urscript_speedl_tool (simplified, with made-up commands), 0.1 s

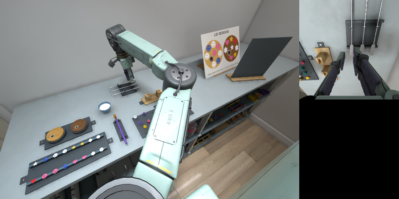R -110 420 596, 14 99 6, -41 0 91, 20. Base. Head -28 45. Camera 524, 0 71 71, 100 0 0

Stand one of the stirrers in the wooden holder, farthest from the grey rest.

speedl(in_tool([0.039, 0.013, 0.065, 0.00, 0.00, 0.00]), a=5)
rq_move(212)
set_base([0.000, 0.000, 0.00])
set_head([0.00, 0.00])
